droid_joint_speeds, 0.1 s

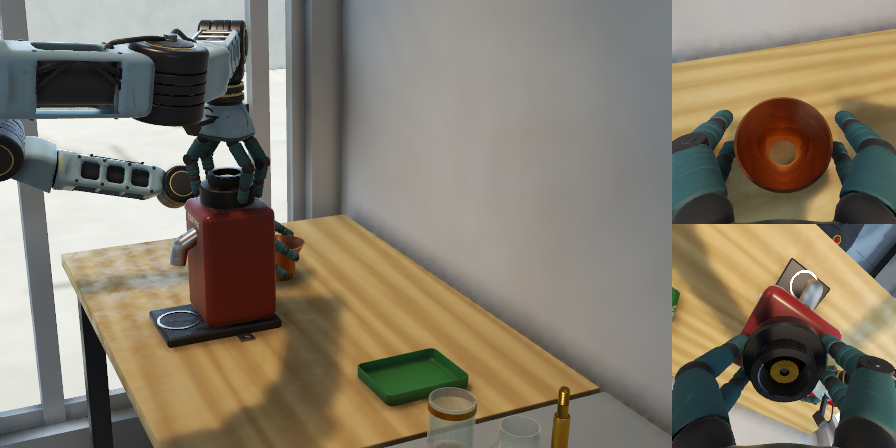R joints 84 9 -85 65 -98 91 120, 541 -13 224, 0 0 -100, -43 90 0, 69, tips 19 -42 131, 19 43 131, -19 43 131, -19 -42 131. L joints 38 4 -26 41 46 -24 58, 707 102 49, 73 -37 -57, -45 -90 0, 102, tips 19 59 131, 19 -59 131, -19 -59 131, -19 59 131. Torso joints 706. Base. Camera -90 -1253 642, 53 78 -33, 83 -56 1

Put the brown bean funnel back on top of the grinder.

[0.01, 0.00, 0.01, 0.01, 0.01, 0.02, 0.01, 0.52, 0.000, -0.140, 0.020, 0.000, 0.210, 0.050, 0.000, 0.210, 0.060, 0.000, -0.220, 0.060, 0.00, 0.00, 0.00, 0.00, 0.00, 0.00, 0.00, 0.24, 0.000, -0.060, 0.000, 0.000, 0.060, 0.000, 0.000, 0.060, 0.000, 0.000, -0.060, 0.000, 0.000, 0.000, 0.000, 0.00]
